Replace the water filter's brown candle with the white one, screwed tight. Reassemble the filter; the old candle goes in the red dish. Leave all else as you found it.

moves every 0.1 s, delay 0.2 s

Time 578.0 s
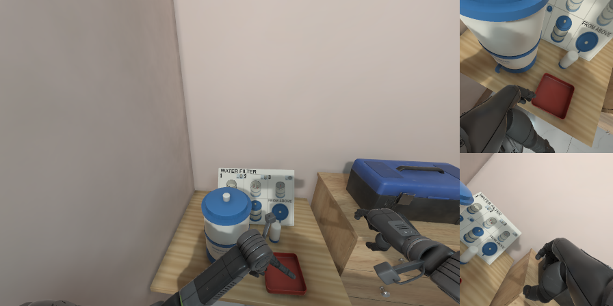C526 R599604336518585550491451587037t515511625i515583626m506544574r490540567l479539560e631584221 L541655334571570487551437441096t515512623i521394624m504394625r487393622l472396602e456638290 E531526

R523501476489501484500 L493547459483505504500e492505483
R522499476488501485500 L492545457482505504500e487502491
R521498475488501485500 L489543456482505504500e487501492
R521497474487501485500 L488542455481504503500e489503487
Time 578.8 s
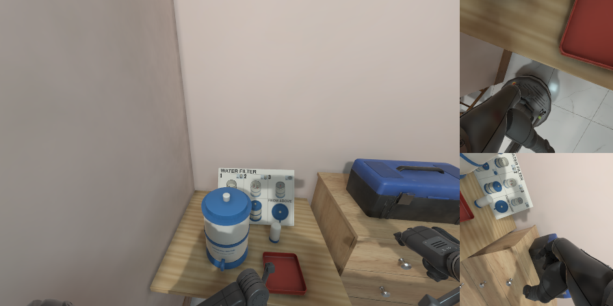C526 R618604317552582525480484597037t515511625i515583626m506544574r490540567l479539560e635572212 L535689300561560448552420469096t515512623i521394624m504394625r487393622l472396602e449641278 E531526

R508495485493501493500 L493514476491501501500
R506497488494500494500 L493511482493501501500
R503497493496500496500 L495508487495501501500
R501498496
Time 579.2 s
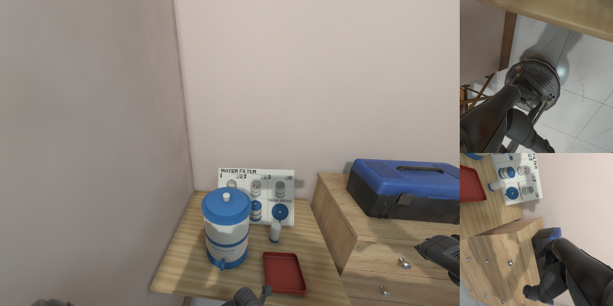C526 R623602308562577514480498598037t515511625i515583626m506544574r490540567l479539560e635569209 L532697287559551437552417481096t515512623i521394624m504394625r487393622l472396602e448642273 E531526

hold
hold
hold
hold
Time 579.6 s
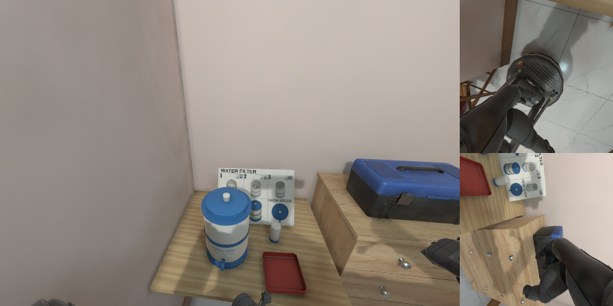C526 R624602307563576513480500598037t515511625i515583626m506544574r490540567l479539560e635569209 L531698285558550436553417483096t515512623i521394624m504394625r487393622l472396602e448642273 E531526

hold
R498499501 L499499501
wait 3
B500500501
L499499500 B501500505
B501500514
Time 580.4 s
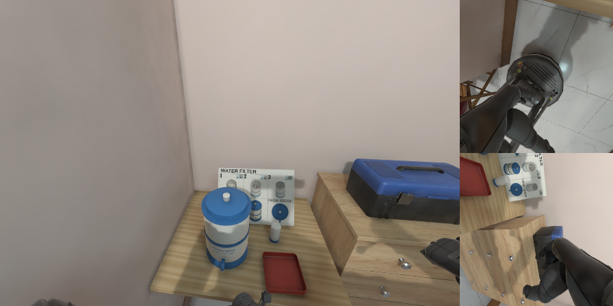C526 R624602307563576513480500598037t515511625i515583626m506544574r490540567l479539560e635569209 L531698285558550436553417483096t515512623i521394624m504394625r487393622l472396602e448642273 E531526

R499499501 B502500525
B503501535
B505501544
R499499502 B506501552
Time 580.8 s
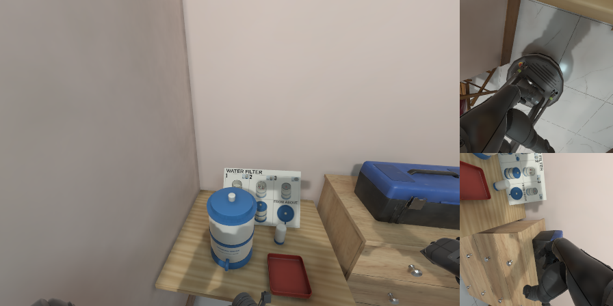C526 R624602308563576513480500598037t515511625i515583626m506544574r490540567l479539560e635569210 L531698285558550436553417483096t515512623i521394624m504394625r487393622l472396602e448642273 E531526

B507501561
B507501568
B507501573
B508501579
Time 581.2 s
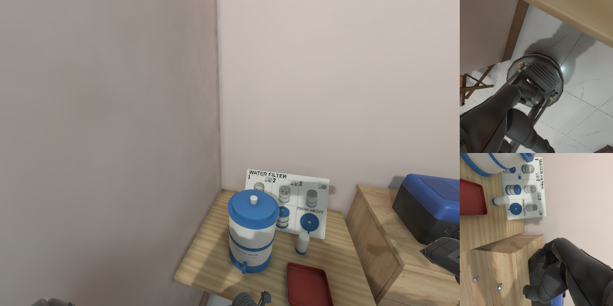C526 R623602307563576513480500598037t515511625i515583626m506544574r490540567l479539560e634569206 L531698285558550436553417483096t515512623i521394624m504394625r487393622l472396602e449642274 E531526

B508502584
B508502584
B509502587
B509501585
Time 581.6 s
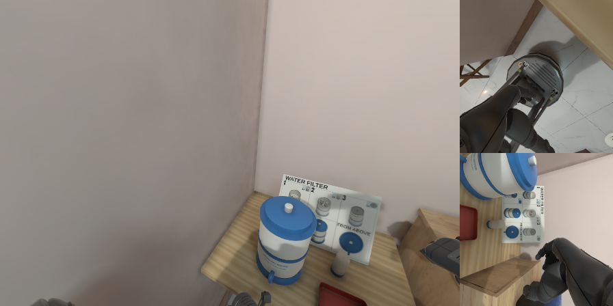C526 R623602308563576513480500598037t515511625i515583626m506544574r490540567l479539560e634569205 L531698285558550436553417483096t515512623i521394624m504394625r487393622l472396602e449642274 E531526

B509501586
B508501583
B508502579
B507502574
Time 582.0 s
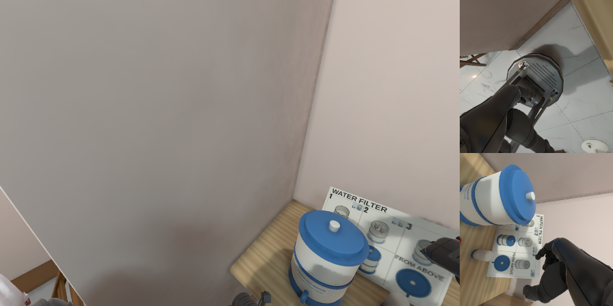C526 R623602307563576513480500598037t515511625i515583626m506544574r490540567l479539560e634569206 L531698285558550436553417483096t515512623i521394624m504394625r487393622l472396602e449642274 E531526

B507501569
B506501561
B506501552
B505501545
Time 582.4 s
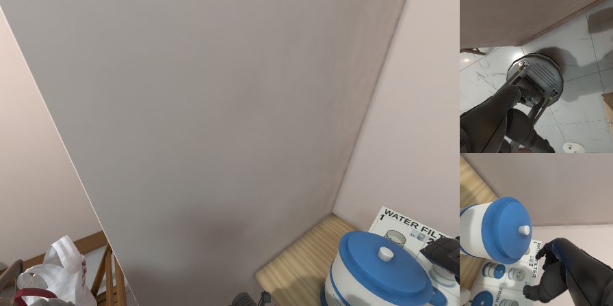C526 R623602307563576513480500598037t515511625i515583626m506544574r490540567l479539560e635569209 L531698285558550436553417483096t515512623i521394624m504394625r487393622l472396602e448642272 E531526

B504500536
B502500526
B501500515
hold
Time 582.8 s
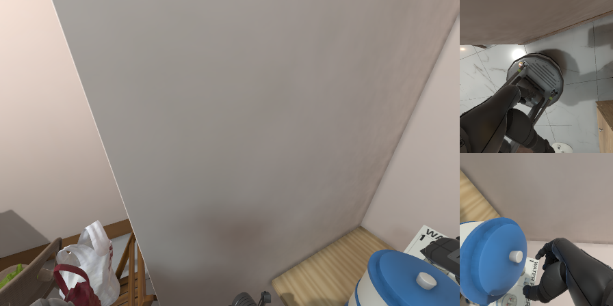C526 R623602307563576513480500598037t515511625i515583626m506544574r490540567l479539560e635569208 L531698285558550436553417483096t515512623i521394624m504394625r487393622l472396602e448642273 E531526

hold
hold
hold
hold
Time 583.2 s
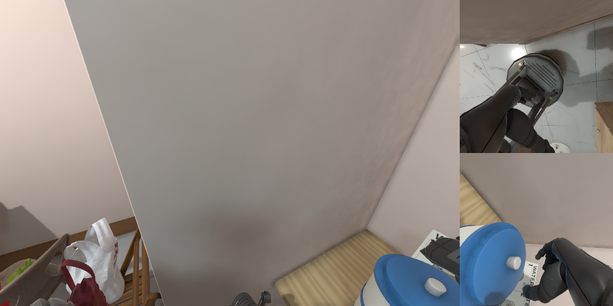C526 R624602308563576513480500598037t515511625i515583626m506544574r490540567l479539560e635569210 L531698285558550436553417483096t515512623i521394624m504394625r487393622l472396602e448642273 E531526

E497501
E480507
E452516
E418528
E386538
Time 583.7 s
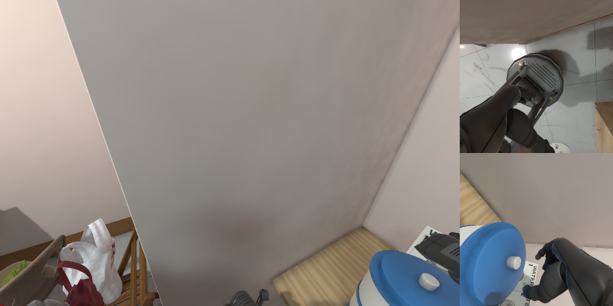C528 R615601319562576519470500595037t515511625i515583626m506544574r490540567l479539560e637568223 L525697288564550442554417488096t515512623i521394624m504394625r487393622l472396602e444642267 E525528

E361546
E347551
E345552
E355549
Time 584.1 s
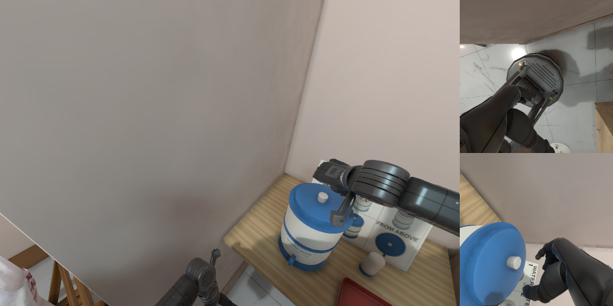C539 R550597366542576549424500565037t515511625i515583626m506544574r490540567l479539560e619564296 L490693291585550485552417519096t515512623i521394624m504394625r487393622l472396602e433638231 E493539

E376542
E406531
E443519
hold
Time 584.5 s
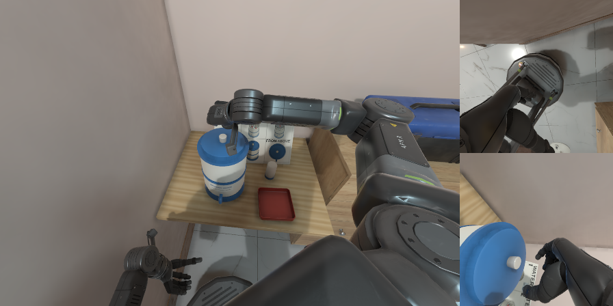C548 R483594373515576563403500523037t515511625i515583626m506544574r490540567l479539560e577561343 L464690280583550525538417541096t515512623i521394624m504394625r487393622l472396602e440635200 E466548

hold
hold
hold
hold
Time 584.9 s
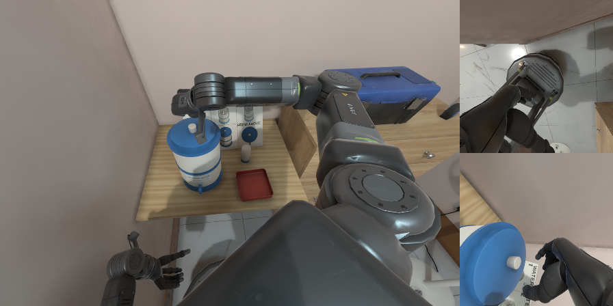C550 R469593371509576564401500514037t515511625i515583626m506544574r490540567l479539560e566561350 L459690276580550533534417544096t515512623i521394624m504394625r487393622l472396602e444634194 E461550

hold
R496511496500495500500t500503500i500498500
R494522494500491500500t500505500i500496500
R494530494500490500500i500496500
R497526497501492500500t500504500i500495500
R499522499t500504500i500495500
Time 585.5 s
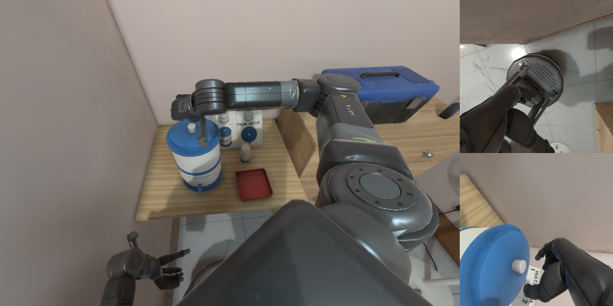C550 R467600370504576564400500505032t515515625i515579626m506544574r490540567l479539560e567563349 L459690276580550533534417544096t515512623i521394624m504394625r487393622l472396602e444634194 E461550

R500517499t500504500i500494500
R499510499t500504500i500494500
Rt500505500i500494500
Rt500505500i500494500
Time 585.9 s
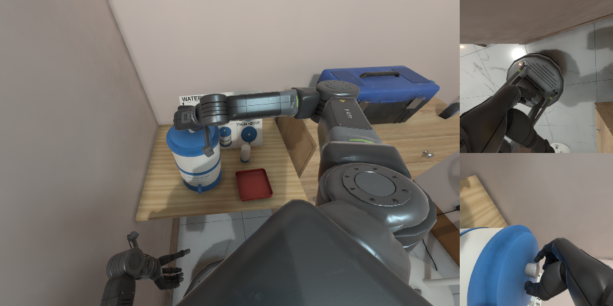C550 R467607370501576565400500501023t515520625i515572626m506544574r490540567l479539560e568566348 L459690276580550533534417544096t515512623i521394624m504394625r487393622l472396602e444634194 E461550

Rt500505500i500494500
Rt500505500i500493500
Rt500506500i500496500
Rt500506499i500499499
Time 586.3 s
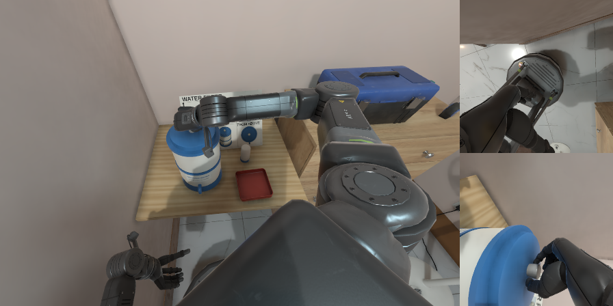C550 R467607370501576565400500501015t516525625i515566626m506544574r490540567l479539560e568566348 L459690276580550533534417544096t515512623i521394624m504394625r487393622l472396602e444634194 E461550

Rt500506498i501492498r500500499l500500499
Rt500514496i502482495m500500497r500500497l500500498
Rt501522493i504474491l501500497
Rt502525492i504475490m500500497r500500497
R499495499t502526491i504475490m500500497r500500497l501501497
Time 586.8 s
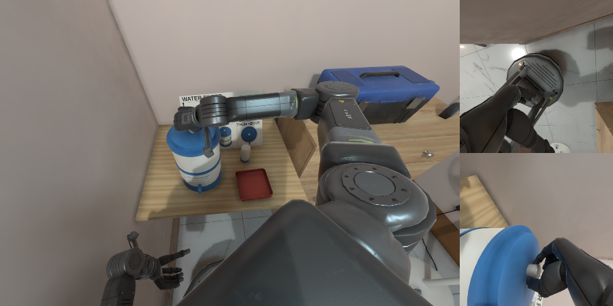C550 R467607370501576565400500501012t515527624i515564626m506544573r490540565l479539558e568566348 L459690276580550533534417544096t515512623i521394624m504394625r487393622l472396602e444634194 E461550

R499487499m500500497r500500497
R499476499m500500497r500500497l500500498
R499468499m500500497r500500497l500500498
R495465492500499500500
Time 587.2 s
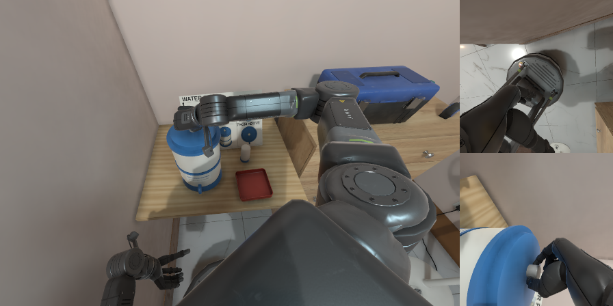C550 R467604370501576565400500501011t515527624i515563625m506544569r490540561l479540555e568565348 L459690276580550533534417544096t515512623i521394624m504394625r487393622l472396602e444634194 E461550

R486468482m500500497r500501497l500501498e485487507
R475477468500498500500
R466488457500497500500m500500497l500501498
R461498450500496500500m500501498r499501499
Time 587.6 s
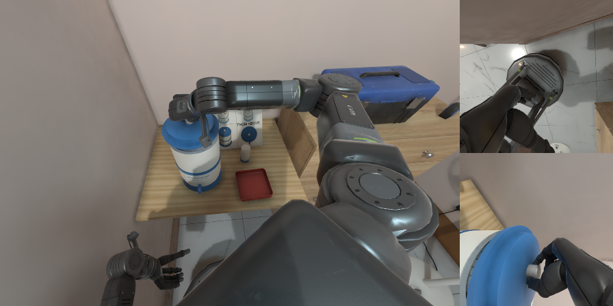C550 R464593366500576565400500500011t515527624i515563625m506544566r491541558l479541553e562560350 L459689276580550533534417544096t515512623i521394624m504394625r487393622l472396602e443634194 E461550

R459504448500496500500
R460508448500495499500
R460510448500495500500m500500499r500502499e442509498
R461515450500495500500e444511494
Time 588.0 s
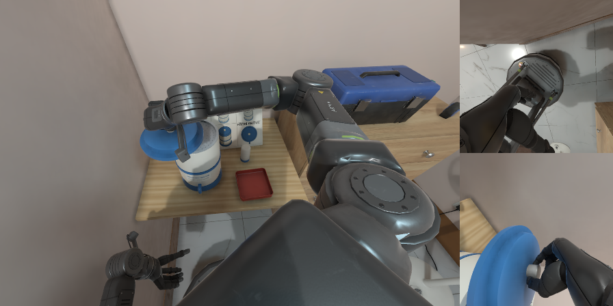C550 R451592348497576565400500495012t515527624i515563626m506545563r490542557l478541551e543563353 L460689276580550533534417544096t515512623i521394624m504394625r487393622l472396602e444634194 E461550

R462521452500495500500e447512491
R468534462500494500500
R479546479500494500500
R491557493500494500500
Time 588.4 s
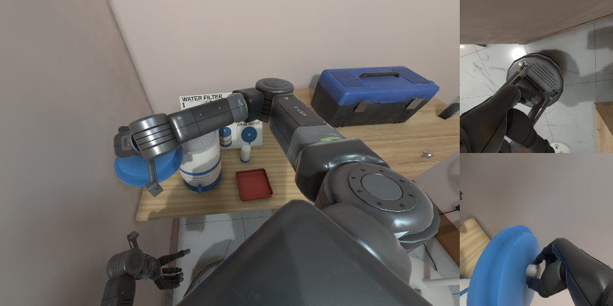C550 R436600330493576564401501489012t515527624i516563626m506545562r490543556l478541551e523568350 L460690276580550533534417544096t515512623i521394624m504394625r487393622l472396602e444634194 E461550

R499562501500494501500
R502564503500495501500e514531493
R502565503500495501500e514529492
R501564502500495500500e511528491
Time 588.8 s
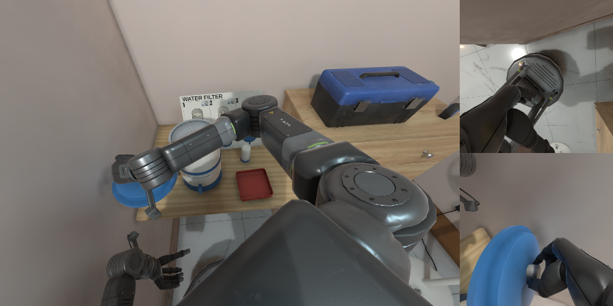C550 R432624327488576564402500481012t515527624i516563626m506545562r490543556l478541551e525581347 L460690276580550533534417544096t515512623i521394624m504394625r487393622l472396602e444634194 E461550

R502565501500495500500e510529489
R502565501500495500500
R502563500500496500500
R501556500500497500500
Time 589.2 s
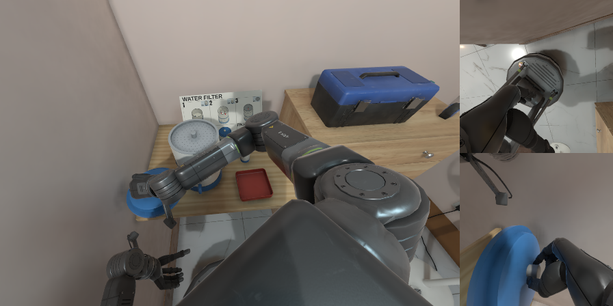C550 R432645328485576563403501476012t515527624i516563626m506545562r490543556l478541551e529591343 L460690276580550533534417544096t515512623i521394624m504394625r487393622l472396602e444634194 E461550

R501545499500498500500
R501531500e500513491
R501521499500499501500
R501515500
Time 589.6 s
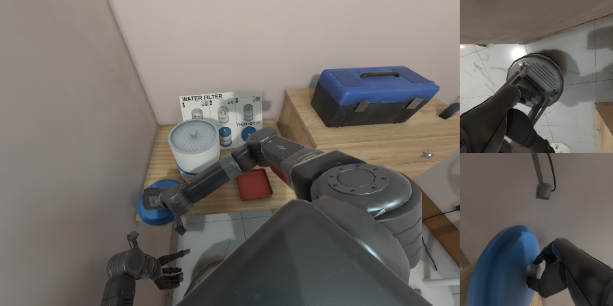C550 R432665328483576562404501472012t515527624i516563626m506545562r490543556l478541551e529600337 L460690276580550533534417544096t515512623i521394624m504394625r487393622l472396602e444634194 E461550

R501514500
R500510500
R500506500
hold
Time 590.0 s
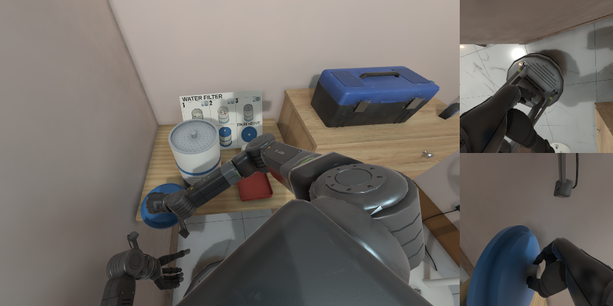C550 R433673328482576563404500472012t515527624i516563626m506545562r490543556l478541551e529603335 L460690276580550533534417544096t515512623i521394624m504394625r487393622l472396602e444634194 E461550

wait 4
R501499500
hold
hold
R500499500
hold
Rt502519494i503481493
Rt501507499i501493499
